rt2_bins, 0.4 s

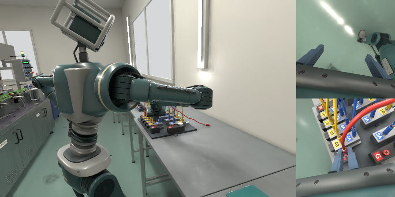R 453 -16 959, 47 47 -75, 71 -71 0, 12. L 89 404 791, 0 -2 -100, 0 -100 2, 110. Base. Camera -300 -683 1332, 70 68 -22, 68 -73 -6

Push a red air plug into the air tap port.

0 128 127 125 128 128 128 254 128 128 128 128 128 128 0 128 128 128
